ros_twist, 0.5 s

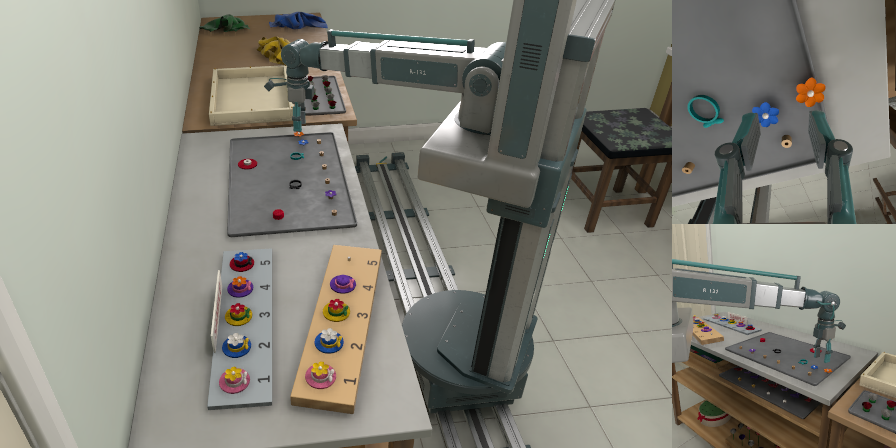R 642 -39 72, 0 1 -100, 30 -95 -1, 45. Base. Camera -261 1426 944, 38 -71 -59, -89 -46 0

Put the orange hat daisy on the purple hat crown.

twist: {linear: {x: 0.021, y: -0.029, z: -0.003}, angular: {x: 0.00, y: 0.00, z: 0.00}}
gripper: {position: 0.045}
cmd_vel: {linear: {x: 0.000, y: 0.000}, angular: {z: 0.000}}
